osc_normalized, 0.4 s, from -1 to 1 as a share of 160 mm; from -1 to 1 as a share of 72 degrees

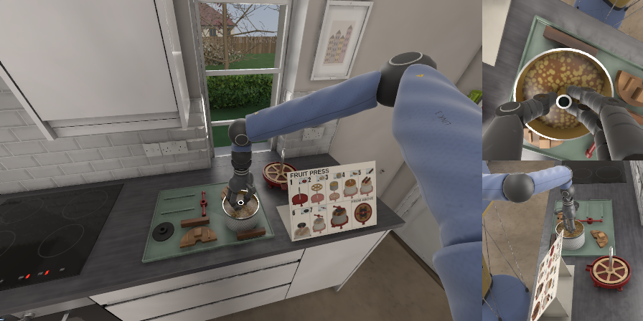R 673 -11 1013, -1 1 -100, -51 86 1, 12, tips 0 -19 176, 15 16 177, -15 14 178. Base. Camera 146 -6 1624, 81 -1 -58, -1 -100 0

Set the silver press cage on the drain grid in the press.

[0.006, -0.001, 0.041, 0.000, 0.000, 0.000, 1.00, 0.000, 0.044, -0.023, 0.000, -0.034, -0.017, 0.000, -0.038, -0.014, 0.000, 0.000, 0.000]
